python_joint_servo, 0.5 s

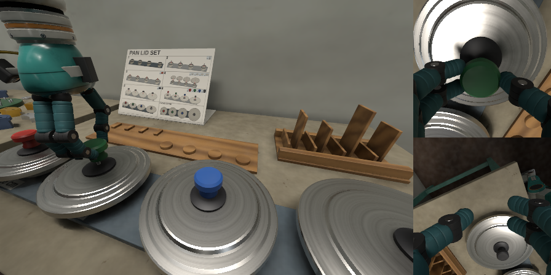R joints 144 118 -113 121 109 -102 -130, 304 -429 281, 0 0 -100, -94 35 0, 33, tips 0 -17 145, 12 33 146, -12 33 146. L joints 69 89 -63 134 -93 79 83, 337 289 100, 1 0 -100, 94 35 1, 31, tips 0 24 145, 12 -24 146, -12 -24 146. Torso joints 466. Base. Head 19 29. Camera 193 30 234, 83 29 -48, 33 -94 0
right.servo_j([2.506, 2.068, -1.973, 2.117, 1.895, -1.772, -2.263])
right.gripper.move(0.033)
right.move_thumb(0.000, -0.017, 0.145)
right.move_index(0.012, 0.033, 0.146)
right.move_middle(-0.012, 0.033, 0.146)
left.servo_j([1.208, 1.552, -1.092, 2.333, -1.617, 1.375, 1.448])
left.gripper.move(0.031)
left.move_thumb(0.000, 0.024, 0.145)
left.move_index(0.012, -0.024, 0.146)
left.move_middle(-0.012, -0.024, 0.146)
torso.move(0.466)
base.move(0.000, 0.000, 0.000)
head.move(0.336, 0.506)

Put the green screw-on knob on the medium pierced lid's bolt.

right.move_index(0.012, 0.033, 0.147)
left.servo_j([1.181, 1.556, -1.102, 2.333, -1.644, 1.353, 1.440])
left.gripper.move(0.016)
left.move_thumb(0.000, 0.002, 0.136)
left.move_index(0.012, -0.006, 0.140)
left.move_middle(-0.012, -0.007, 0.141)
head.move(0.333, 0.505)
